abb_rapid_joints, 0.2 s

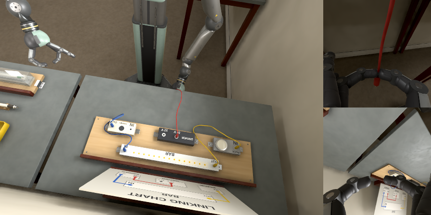R joints 91 91 -101 125 -48 -5 -15, 477 -347 1063, 44 31 -84, -69 72 -10, 22, tips 0 -21 129, 23 103 129, 0 19 131, -23 103 129. L joints -16 31 -54 66 38 16 130, 343 241 664, 86 -23 -45, -26 -97 0, 0, tips 0 11 129, 23 -87 141, 0 -6 129, -23 -86 141. Torso joints 863. Base. Camera 937 195 1722, -46 -2 -89, -16 99 6
T_ROB_R: MoveAbsJ [90.5,90.6,-101.4,125.3,-48.1,-4.7,-14.7], vmax, fine, tool0;
T_ROB_R: g_MoveTo 22.5;
T_ROB_R: Set_thumb [0.0,-20.8,129.1];
T_ROB_R: Set_index [23.0,102.5,129.1];
T_ROB_R: Set_middle [0.0,19.3,130.8];
T_ROB_R: Set_ring [-23.0,102.5,129.0];
T_ROB_L: MoveAbsJ [-15.9,30.6,-53.6,65.6,38.1,16.4,130.3], vmax, fine, tool0;
T_ROB_L: g_MoveTo 0.0;
T_ROB_L: Set_thumb [0.0,11.4,128.7];
T_ROB_L: Set_index [23.0,-86.7,141.1];
T_ROB_L: Set_middle [0.0,-5.9,129.4];
T_ROB_L: Set_ring [-23.0,-85.7,140.9];
Set_torso [862.6];
Set_base [0.0,0.0,0.0];

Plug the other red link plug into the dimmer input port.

T_ROB_R: MoveAbsJ [90.5,90.7,-101.4,125.4,-48.1,-4.7,-14.7], vmax, fine, tool0;
T_ROB_R: Set_thumb [0.0,-21.3,129.0];
T_ROB_R: Set_index [23.0,103.0,129.5];
T_ROB_R: Set_middle [0.0,19.4,130.8];
T_ROB_R: Set_ring [-23.0,102.4,129.2];
T_ROB_L: MoveAbsJ [-19.6,33.2,-53.4,70.7,39.9,15.8,129.4], vmax, fine, tool0;
T_ROB_L: Set_thumb [0.0,-0.5,121.0];
T_ROB_L: Set_index [23.0,-83.7,143.1];
T_ROB_L: Set_middle [0.0,11.8,117.6];
T_ROB_L: Set_ring [-23.0,-79.7,143.9];
Set_base [0.0,-0.1,0.0];
